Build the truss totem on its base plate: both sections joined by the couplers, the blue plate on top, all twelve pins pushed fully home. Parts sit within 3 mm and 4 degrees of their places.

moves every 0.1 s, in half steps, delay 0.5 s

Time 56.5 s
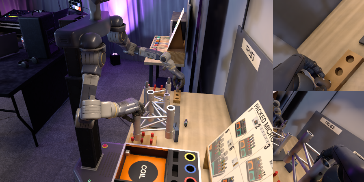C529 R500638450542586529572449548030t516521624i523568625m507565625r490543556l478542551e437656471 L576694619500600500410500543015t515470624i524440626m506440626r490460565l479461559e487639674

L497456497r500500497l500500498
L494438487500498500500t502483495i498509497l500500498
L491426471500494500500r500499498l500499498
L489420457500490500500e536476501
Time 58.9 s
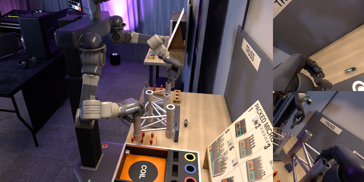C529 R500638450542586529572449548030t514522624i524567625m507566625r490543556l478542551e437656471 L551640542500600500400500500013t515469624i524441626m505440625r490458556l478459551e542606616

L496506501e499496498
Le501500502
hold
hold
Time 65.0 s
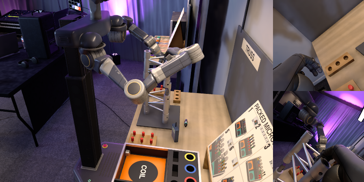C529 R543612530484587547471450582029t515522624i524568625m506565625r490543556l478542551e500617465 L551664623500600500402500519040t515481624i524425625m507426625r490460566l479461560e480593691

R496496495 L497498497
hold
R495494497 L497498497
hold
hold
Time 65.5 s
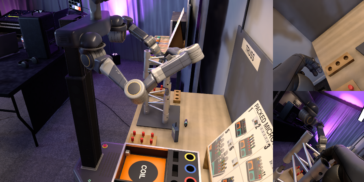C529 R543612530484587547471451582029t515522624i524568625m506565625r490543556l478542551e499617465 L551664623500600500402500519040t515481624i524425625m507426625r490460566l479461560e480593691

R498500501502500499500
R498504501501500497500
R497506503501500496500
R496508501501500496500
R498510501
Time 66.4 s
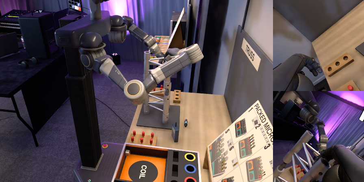C529 R543613530486588545469453583029t515522624i524568625m506565625r490543556l478542551e499617464 L550664622500600500402500519040t515481624i524425625m507426625r490460566l479461560e480593691

hold
hold
hold
R497496497
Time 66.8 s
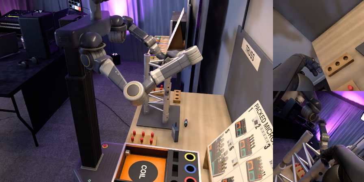C529 R543616530487588545469453583029t515522624i524568625m506565625r490543556l478542551e498619465 L550664622500600500402500519040t515481624i524425625m507426625r490460566l479461560e480593691

R498500494504498501500
R499502490507498502500
R501504489509500501500
R500504492
R497506497
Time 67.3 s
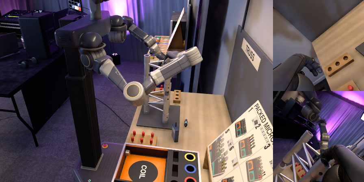C529 R543617530487588545469453583029t515522624i524568625m506565625r490543556l478542551e498619465 L550664622500600500402500519040t515481624i524425625m507426625r490460566l479461560e480593691

R496508499t501530491
R497508499
R497506499
R497506499
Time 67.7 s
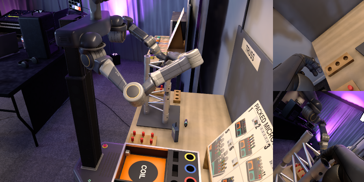C529 R544618529487587547469451581029t515522624i524568625m506565625r490543556l478542551e498621465 L550664622500600500402500519040t515481624i524425625m507426625r490460566l479461560e480593691

R497506499
R497508497
R495508497
R494506502500500500500
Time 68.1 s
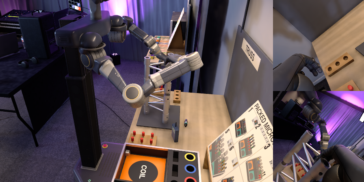C529 R544621529487587547469451581029t515522624i524568625m506565625r490543556l478542551e497622465 L550664622500600500402500519040t515481624i524425625m507426625r490460566l479461560e480593691

R495504506
R495500506500500500500
R494498506499500498500
Rt504530491
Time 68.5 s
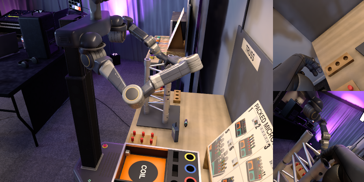C529 R544623528487587547469451581029t514522624i524568625m506565625r490543556l478542551e496624465 L550664622500600500402500519040t515481624i524425625m507426625r490460566l479461560e480593691

R496496501
R498496501503498501500
hold
hold
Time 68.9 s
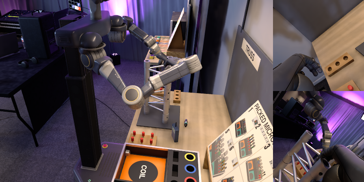C529 R544625530487588545469453583029t514522624i524568625m506565625r490543556l478542551e496624465 L550664622500600500402500519040t515481624i524425625m507426625r490460566l479461560e480593691

R496498499500500500500t501515496i499494499m500493497
Rt499500500i500499500m500499500
Rt500498500i500501500m500501500
Rt500498500i500503500m500503500
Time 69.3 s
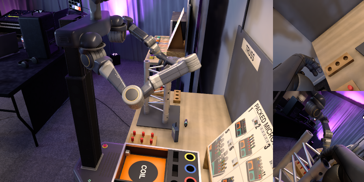C529 R544625530488589544468454583029t515522624i524568625m506565625r490543556l478542551e497624466 L550664622500600500402500519040t515481624i524425625m507426625r490460566l479461560e480593691

Rt500497500i500504500m500504500
R497496499t500494500i500508500m500510500r500499502l500499501
R497488499t501493500i500508500m500513499r500496504l501497503
R497478499t501496500m500509500r500499505l500499504e505484494
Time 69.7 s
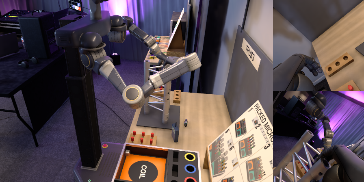C529 R543625530488589543468455583032t514520624i524569625m506566625r490543556l478542551e497623465 L550664622500600500402500519040t515481624i524425625m507426625r490460566l479461560e480593691

R497460499t500499500m500503500r500499503l500499503e509476495
R497446497500502500500t500501500r500501504l501499506e513468496
R500444487498504501500
R504454472496508501500r500501503
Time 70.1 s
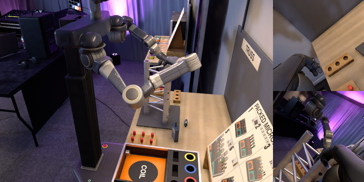C529 R543624530488589544468454583044t514516624i524575625m506574625r490543557l478541551e497623465 L550664622500600500402500519040t515481624i524425625m507426625r490460566l479461560e480593691

R510472446492514502500r500500502
R516494426488520502500
R519518414486524502500e471486469
R519538412486526502500r500499501e467494468
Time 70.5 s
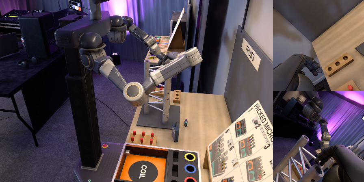C529 R543615530488589544469455583050t515514624i524579625m506580625r490541562l479539557e499617464 L550664622500600500402500519040t515481624i524425625m507426625r490460566l479461560e480593691

R517554419486526502500e464508473
R515566426484526501500e466514477
R516572430484526501500e467516481
R516574432484526503500e468516485
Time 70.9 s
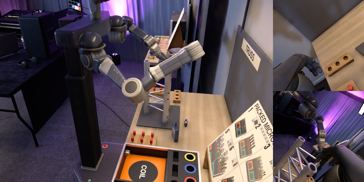C529 R547611517492592539480460590050t515514624i524579625m506579625r490541565l479539559e495612459 L550664622500600500402500519040t515481624i524425625m507426625r490460566l479461560e480593691

R513578435484526503500
R512580439484526501500
R512584446484526501500
R510590453484528501500e474526496
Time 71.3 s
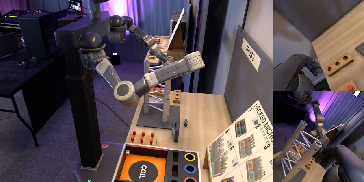C529 R552626497497596528502472596050t515514624i524579625m506579625r490541566l479539559e487615453 L550664622500600500402500519040t515481624i524425625m507426625r490460566l479461560e480593691

R511592455484528501500e474526498
R509590455484526503500e480526502
R510586459486524502500e483526505
R509580462485522500500e487524506
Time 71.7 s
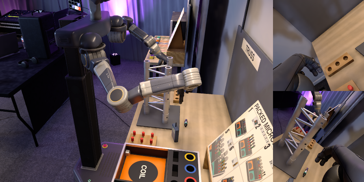C529 R555642485500598518519482597050t515514624i524579625m506579625r490541566l479539559e481621452 L550664622500600500402500519040t515481624i524425625m507426625r490460566l479461560e480593691

R506560471489518499500e491518505
R503536482494512500500
R500516492 L498500501
hold
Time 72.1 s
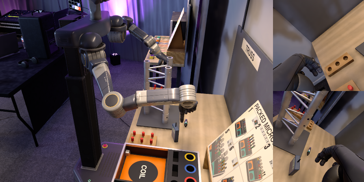C529 R558665473500600506541495591050t515514624i524579625m506579625r490541566l479539559e476626452 L550664622500600500402500519040t515481624i524425625m507426625r490460566l479461560e480593691

hold
hold
hold
hold
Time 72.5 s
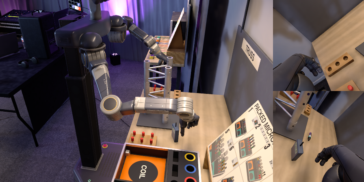C529 R559674468500600500549500587050t515514624i524579625m506579625r490541566l479539559e474629453 L550664622500600500402500519040t515481624i524425625m507426625r490460566l479461560e480593691

R499498503
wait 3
B498498500
B491493500
R497498499 B482486500
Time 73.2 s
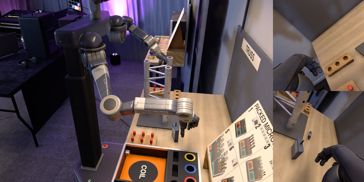C529 R559674468500600500549500587050t515514624i524579625m506579625r490541566l479539559e474629453 L550664622500600500402500519040t515481624i524425625m507426625r490460566l479461560e480593691

B474478500
B466472501
B459467501
B454463501
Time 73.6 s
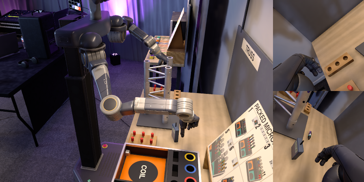C529 R558675468499600500549500587050t515514624i524579625m506579625r490541566l479539559e472629452 L550665622499600500402499519040t515481624i524425625m507426625r490460566l479461560e479593690

B452460500
B451460500
B451460501
B453462501
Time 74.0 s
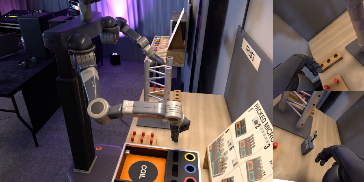C529 R538674457500600500549500587050t515514624i524579625m506579625r490541566l479539559e456629443 L529664612500600500402500519040t515481624i524425625m507426625r490460566l479461560e462593681

B457465500
B463470500
B469475501
B477482501
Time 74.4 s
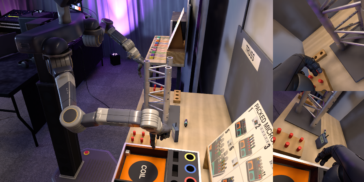C529 R517674446500600500549500587050t515514624i524579625m506579625r490541566l479539559e432629430 L508664600500600500402500518040t515481624i524425625m507426625r490460566l479461560e437593668

B486489500
B495495500
B501495500
B503490500
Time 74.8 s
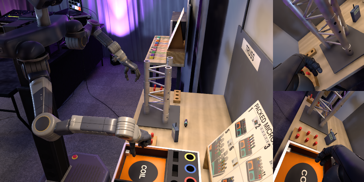C529 R497674436500600501548500587050t515514624i524579625m506579625r490541566l479539559e413629420 L488664590500600500402500518040t515481624i524425625m507426625r490460566l479461560e418593658

B504482500
B504474500
B505466500
B506460500
